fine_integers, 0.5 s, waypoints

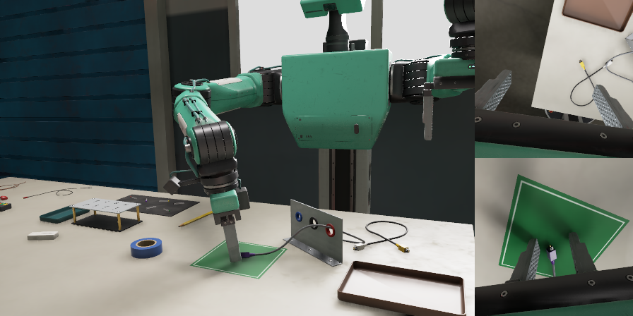R 758 -73 17, -6 13 -99, -88 -47 -1, 40. L 664 317 232, 0 0 -100, 0 -100 0, 110. Camera 1432 234 324, -90 -39 -17, -39 92 -4
75828,-7257,1666,-26229,15694,1858,4021,66409,31721,23169,31410,7,-36,11000

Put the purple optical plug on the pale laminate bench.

75771,-7438,11659,-26955,16112,-85,4021,66394,31714,23178,31419,9,-20,11000
